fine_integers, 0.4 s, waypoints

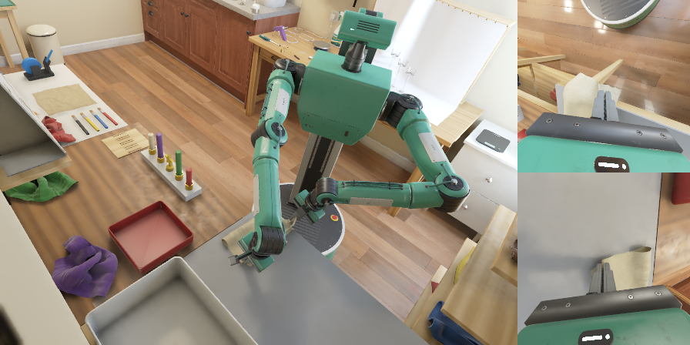R 764 -107 824, -20 -28 -94, -40 -85 34, 2. L 522 -8 821, -6 -34 -94, 40 85 -34, 2. Base. Camera 1327 8 1727, -72 -17 -67, -35 93 14
76404,-10653,82448,27360,-6333,-1919,174,52155,-768,82080,6498,30153,-5496,170,0,0,0

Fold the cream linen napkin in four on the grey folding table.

76386,-10658,82418,27345,-6320,-1910,6,52152,-800,82069,6499,30150,-5516,0,15,-7,4
